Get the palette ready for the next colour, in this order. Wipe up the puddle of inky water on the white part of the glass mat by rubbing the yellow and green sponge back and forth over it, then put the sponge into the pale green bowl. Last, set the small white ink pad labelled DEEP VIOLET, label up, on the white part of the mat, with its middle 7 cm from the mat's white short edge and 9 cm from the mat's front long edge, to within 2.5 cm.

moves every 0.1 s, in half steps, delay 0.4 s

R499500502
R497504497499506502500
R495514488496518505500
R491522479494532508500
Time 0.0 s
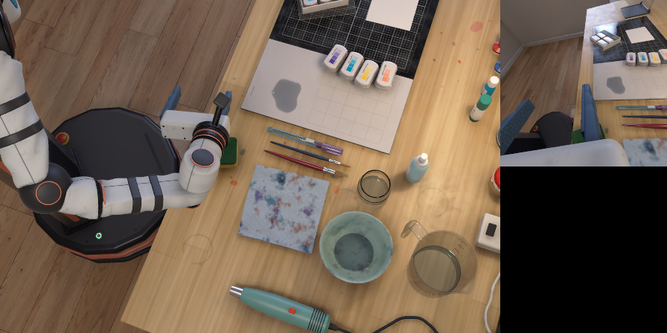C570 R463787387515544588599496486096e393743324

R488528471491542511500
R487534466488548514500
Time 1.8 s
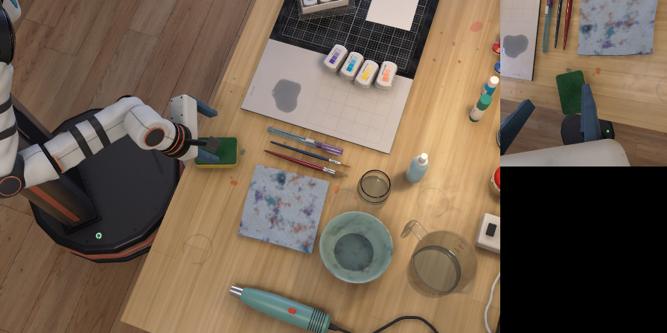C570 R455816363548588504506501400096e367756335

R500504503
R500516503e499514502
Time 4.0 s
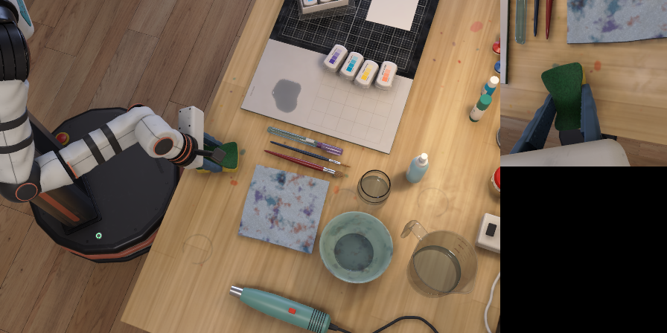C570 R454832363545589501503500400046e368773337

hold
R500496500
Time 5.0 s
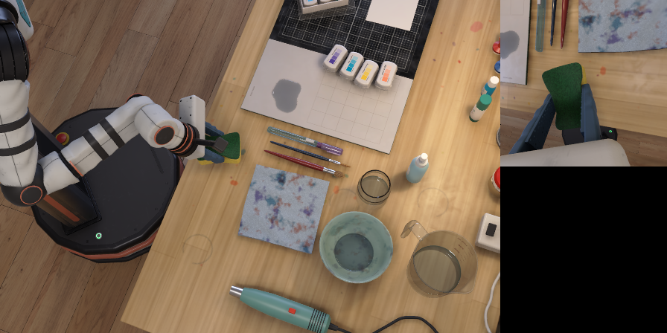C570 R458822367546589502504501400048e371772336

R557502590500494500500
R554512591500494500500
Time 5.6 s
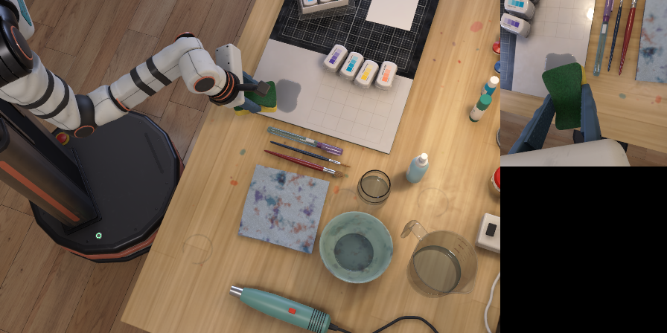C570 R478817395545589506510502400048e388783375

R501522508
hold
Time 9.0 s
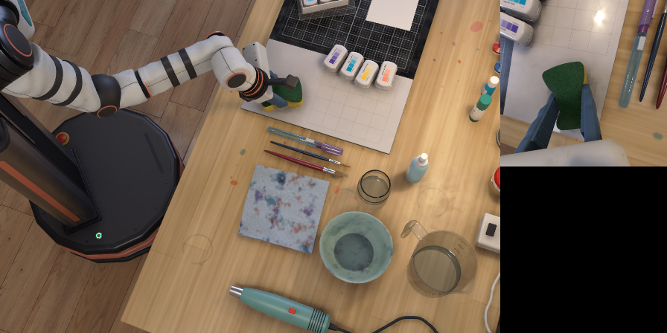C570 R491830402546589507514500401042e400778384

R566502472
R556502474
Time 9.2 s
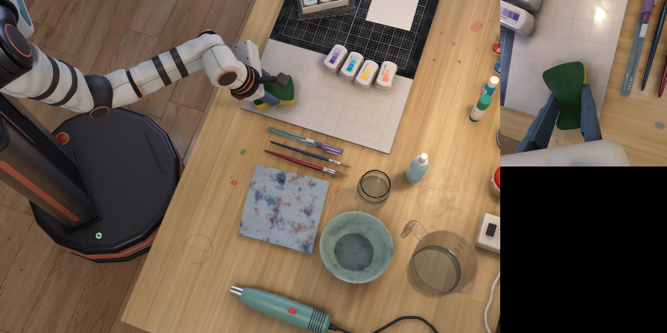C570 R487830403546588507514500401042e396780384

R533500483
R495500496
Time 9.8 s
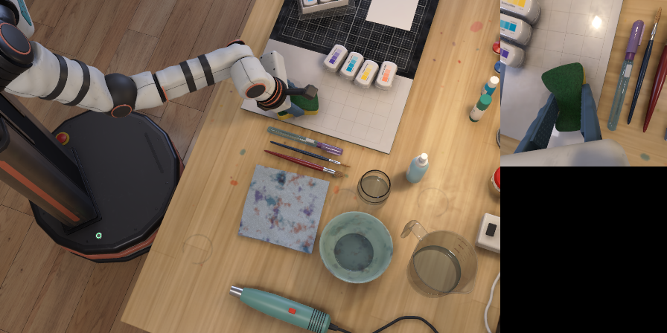C570 R501830396545589507514500401042e410774381

R453504515
R477504509
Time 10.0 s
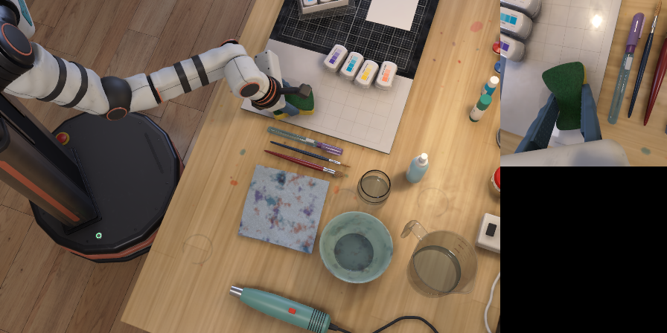C570 R498830397546589507514500401042e407776381

R489504504
hold
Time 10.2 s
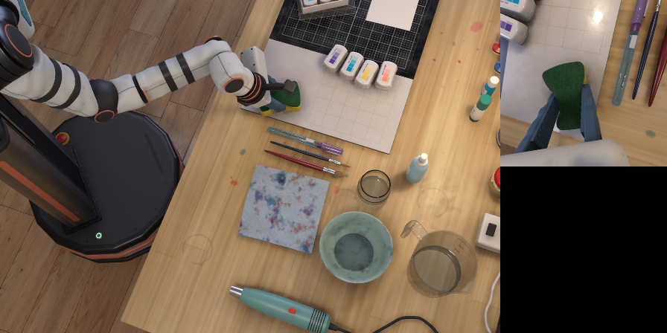C570 R488830400546589507514500401042e399779381

hold
R495478503
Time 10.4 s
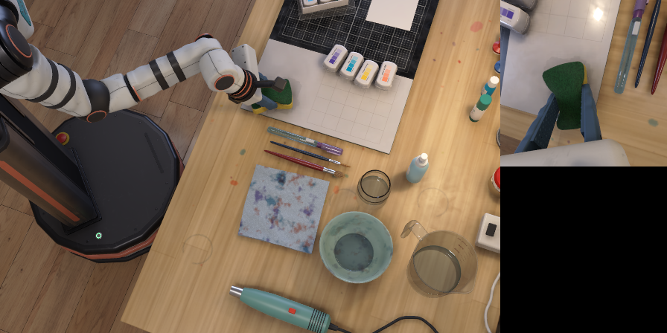C570 R485830401546589506514500401042e395780382

R498454499
R516436475498506499500
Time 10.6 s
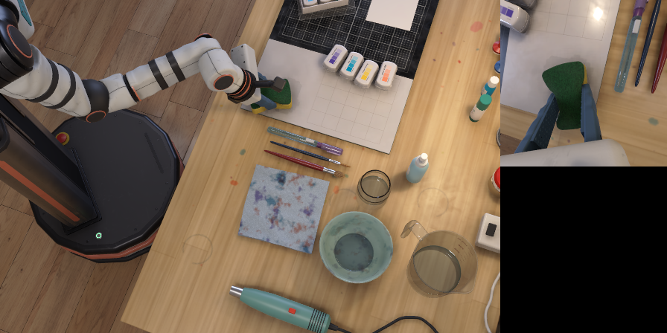C570 R485830401546589506514500401042e394781382

R532430446495514496500
R544432427495518493500
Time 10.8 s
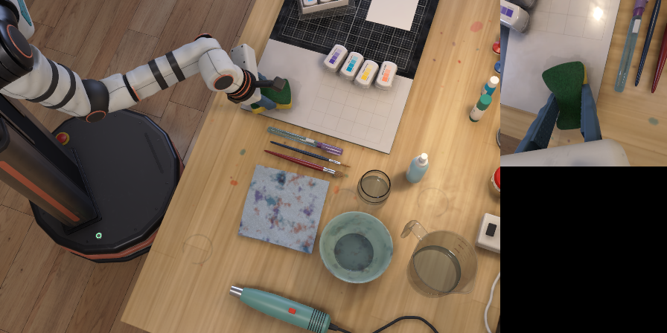C570 R484830401546589506514500401042e394781382

R547438419495520493500
R549440418495520493500
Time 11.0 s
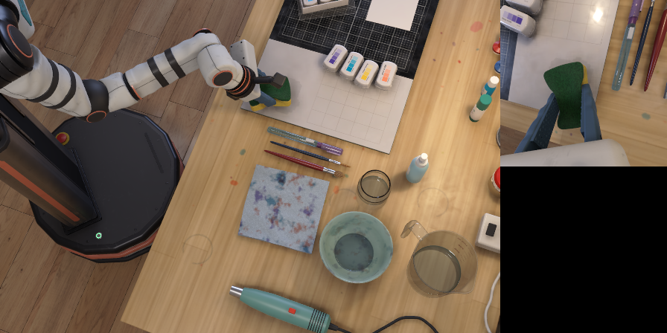C570 R485826401546589506514500401042e394781382

R548442415495520493500
R547444414495522493500
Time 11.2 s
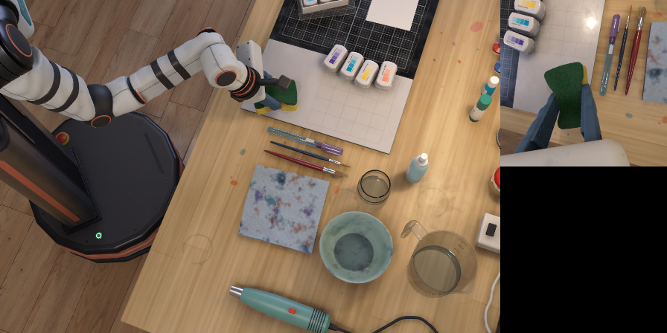C570 R489816393548588502507498400042e398780379

R547444414495522493500
R544444414495520493500
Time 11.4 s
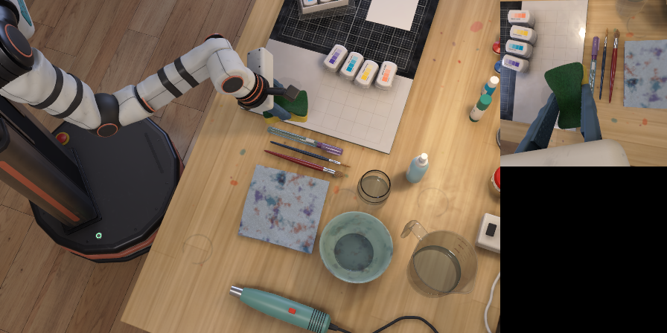C570 R495810383550587497500496400042e402778373

R542444413495520493500
R542444413496520492500
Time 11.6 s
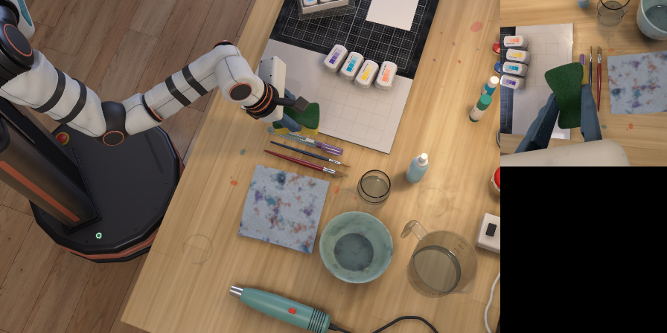C570 R501803373551585491492495400042e407775367

R540444413498520493500
R538444412498520493500
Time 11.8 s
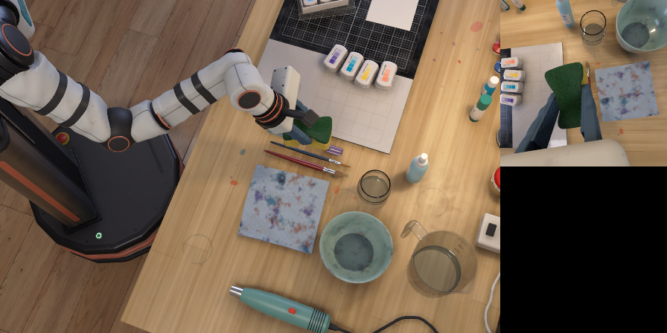C570 R506797363552584486483494402042e412772362

R535442412498520490500
R532442409498518490500
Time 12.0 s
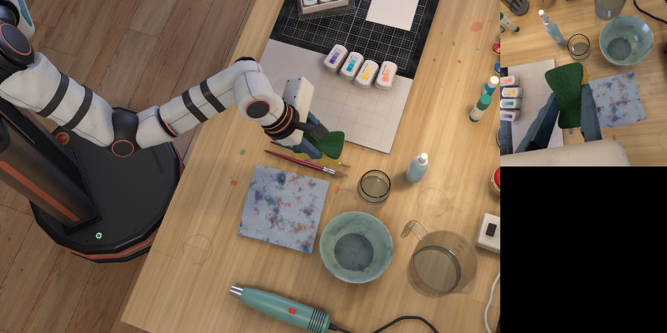C570 R511791353552583481475493403042e417767358

R529442410499518492500
R527442413501518490500
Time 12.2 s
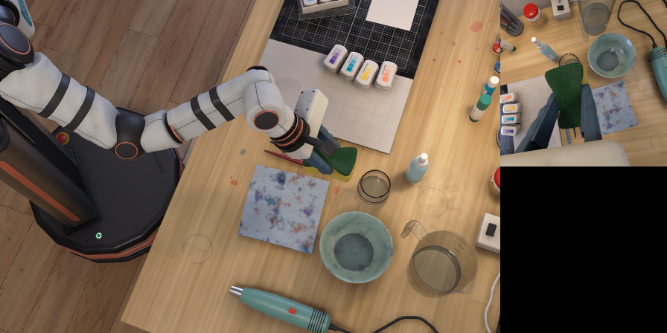C570 R514787346553582477470493405042e421762355

R523444417499516489500
R516454432499512489500
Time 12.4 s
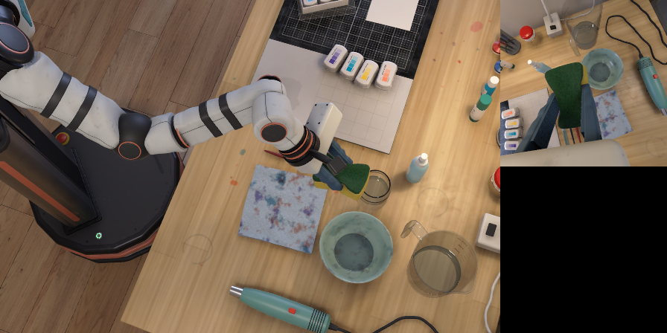C570 R520779333553580472460494408042e425757353

R509466452499508492500
R502480476500504494500
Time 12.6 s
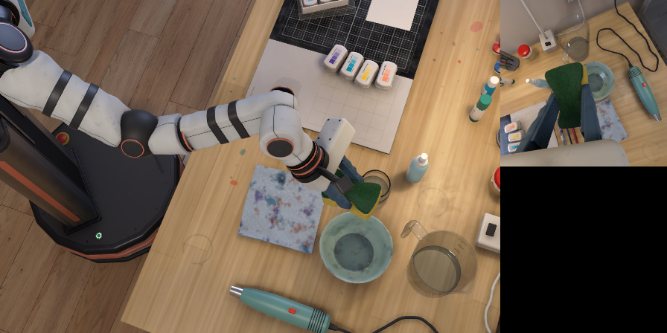C570 R523773323553579468454496412042e429751352

hold
hold
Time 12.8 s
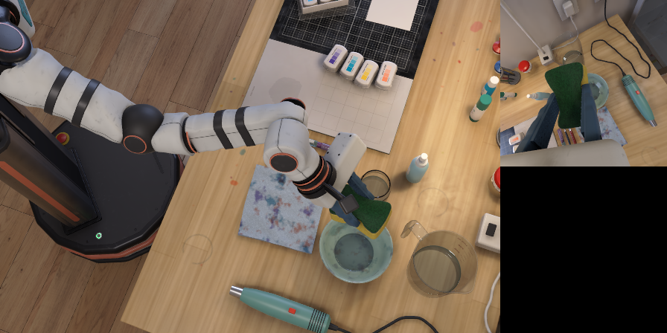C570 R525767313554577465448498415042e432744351

R497498503497500500500
hold
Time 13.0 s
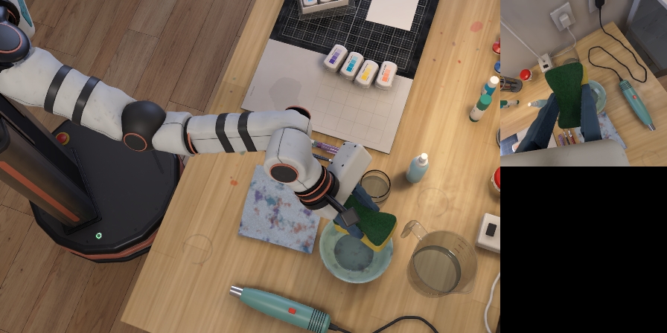C570 R526764309555575464446500416042e434740351

hold
hold
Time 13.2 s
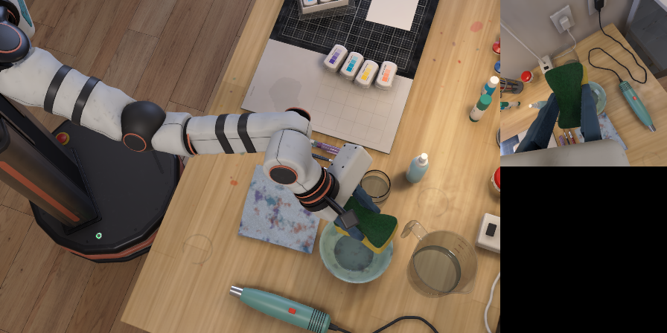C570 R526764308555575464445500416042e434740350

hold
R495498503
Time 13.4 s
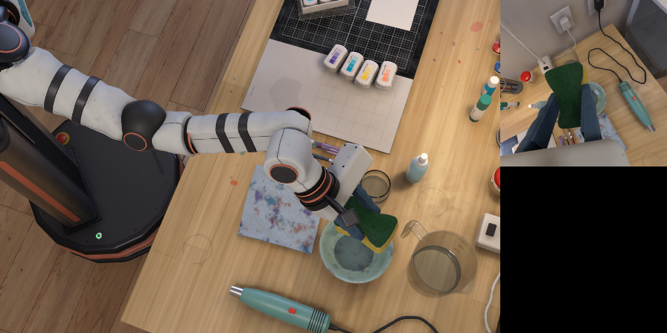C570 R526764308555575463445499416042e434740351

R493496505
hold
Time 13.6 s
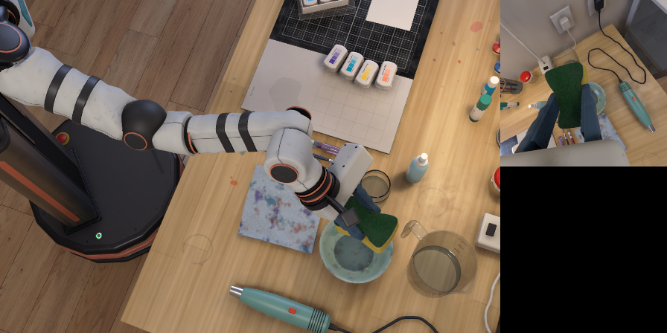C570 R526764308555575463445499416042e434740351

hold
hold
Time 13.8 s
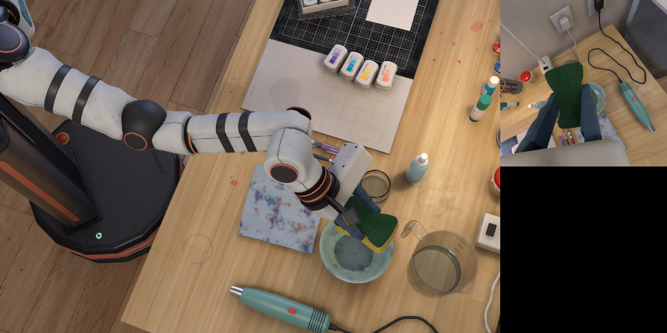C570 R526764309555575463445499416042e434740351

R496500502
R496506502e501506498
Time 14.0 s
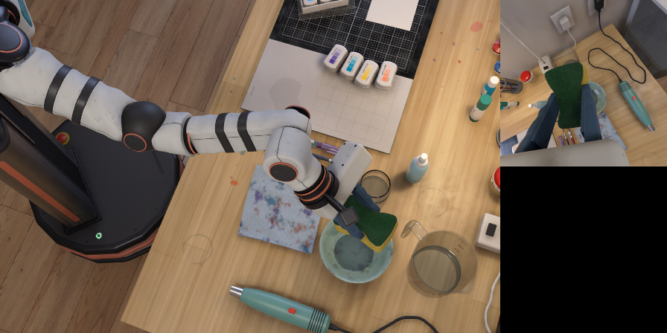C570 R526764309555575463445499416042e434740351

R496514502e501516498
R496522502e501524498
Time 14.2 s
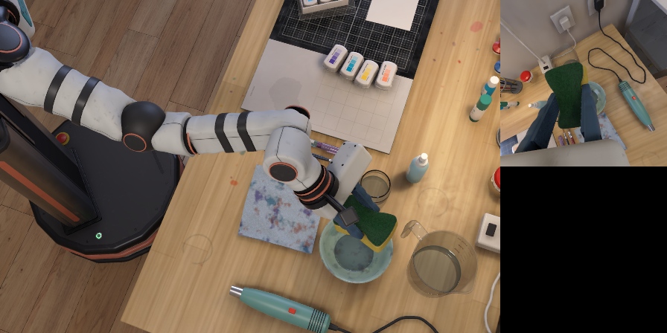C570 R526764309555575463445499416042e434740351

R497532500e501532498
R497540500e500538500
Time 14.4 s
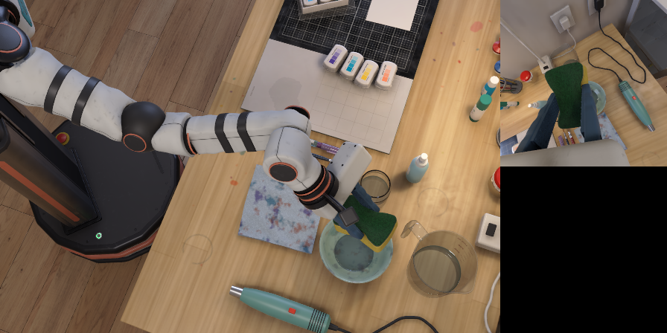C570 R526764309555575463445499416042e434740350

R496548502e498542499
R496542502e498538499
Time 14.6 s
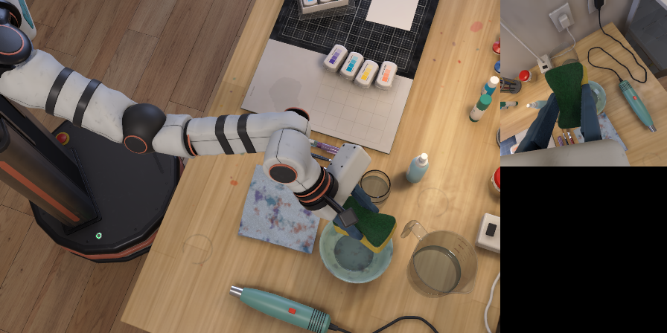C570 R526767309555575463445499416042e433742350

R496534502e500534500
R496532502e500534500
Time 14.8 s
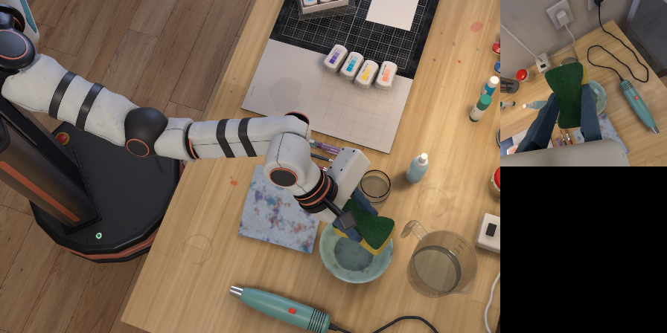C570 R526771309555575463445499416042e433746350

R496534502e502534501
R497532500e503534500
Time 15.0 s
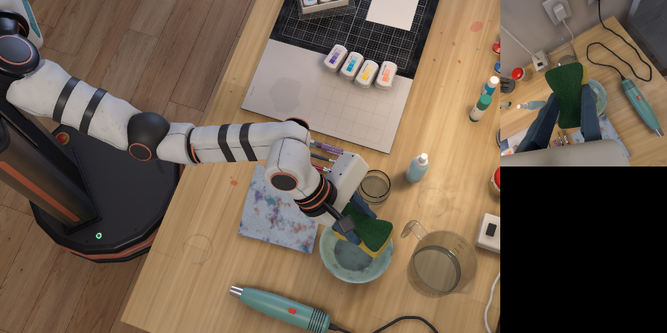C570 R526775309555575463445499416042e433751350

R497538500e500538500
R496540502e500540500
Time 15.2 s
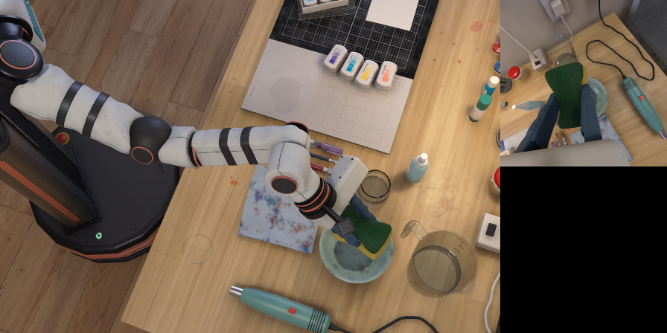C570 R526780309555575463445499416042e433755350

R496536502e500538500
R496536502e500538500
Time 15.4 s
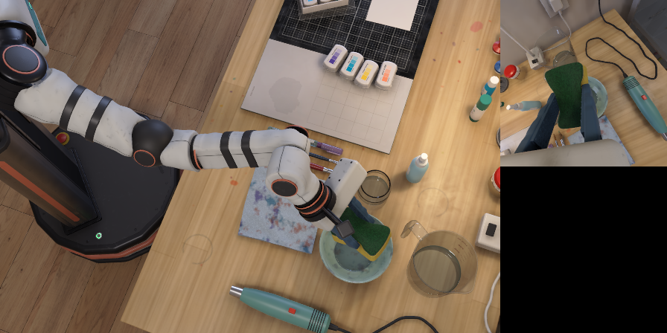C570 R526785309555575463445499416042e433759350

R496536502e500536500
R497534500e500534500
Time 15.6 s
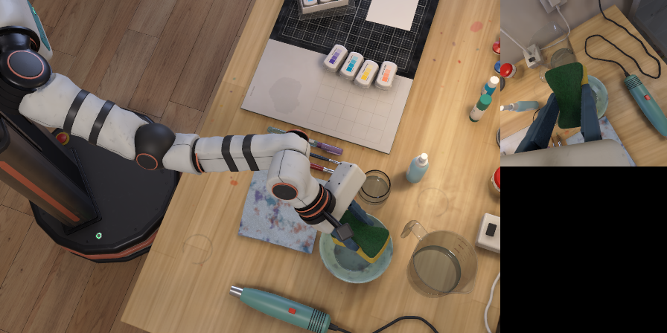C570 R526788309555575463445499416042e433764350

R497532500e502534501
R496536502e500538500
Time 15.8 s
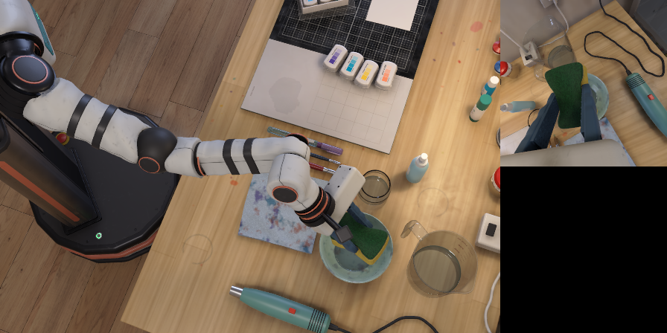C570 R526794309555575463445499416042e433768350

R496538502e500538500
R497534500e500536500
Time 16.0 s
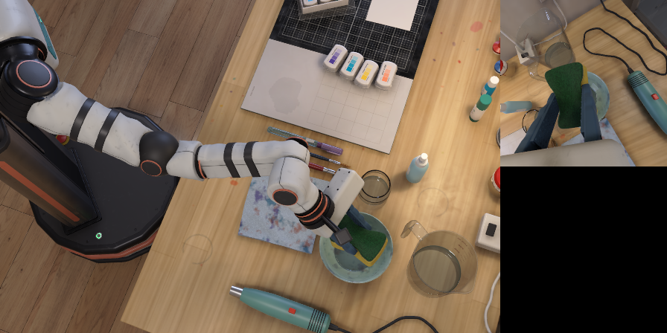C570 R526797309555575463445499416042e433772350

R497536500e502536501
R496538502e500538500
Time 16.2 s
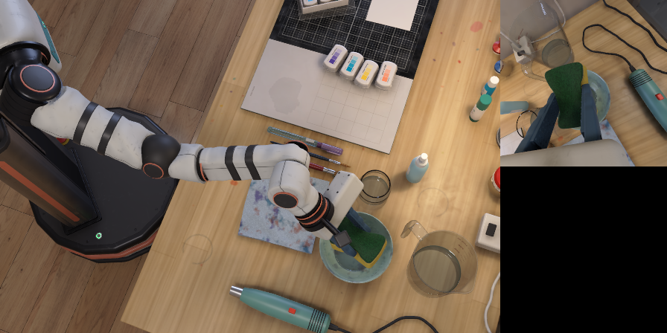C570 R526802309555575463445499416042e433776350

R497534503e500536500
R497534500e500536500
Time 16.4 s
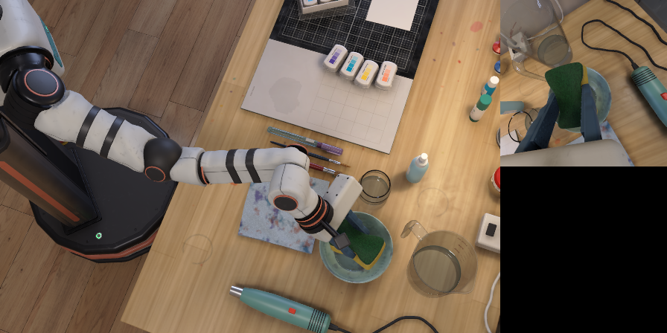C570 R526807309555575463445499416042e433781350

R497538500e500538500
R496534502e500538500
